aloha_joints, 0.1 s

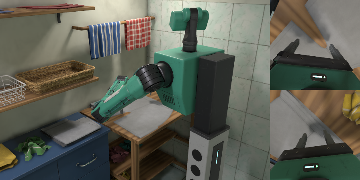R joints 31 36 -34 102 43 -98 72, 589 -266 80, 16 4 -99, -59 -80 -13, 60. L joints 46 19 -59 92 49 -101 101, 566 61 64, 0 -1 -100, 69 -72 1, 110. Torso joints 690. Base. Camera -807 1035 894, 73 -57 -38, -62 -78 0
[0.802, 0.329, -1.027, 1.613, 0.849, -1.770, 1.767, 1.00, 0.536, 0.623, -0.592, 1.785, 0.756, -1.702, 1.264, 0.55, 0.690, 0.000, 0.000, 0.000]

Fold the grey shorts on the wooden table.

[0.789, 0.306, -1.002, 1.570, 0.818, -1.766, 1.866, 1.00, 0.558, 0.573, -0.575, 1.706, 0.700, -1.672, 1.345, 0.53, 0.690, 0.000, 0.000, 0.000]
